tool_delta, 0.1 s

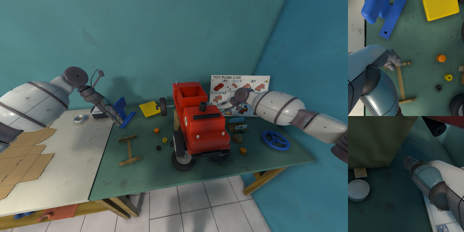R 337 592 629, 12 99 -7, -80 14 58, 36, tips 73 128 92, 38 177 120, 6 190 125. L -291 414 448, 70 50 -51, 24 -84 -48, 119, tips 21 28 143, 30 -144 144, 5 -144 145. Base. Head -9 41. Camera 1413, 0 66 75, 100 0 0

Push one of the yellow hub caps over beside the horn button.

R507481507503501500497t499501500i500500500m500494507 L500500500t500500499i500499500m500499500 B500500500 E499500
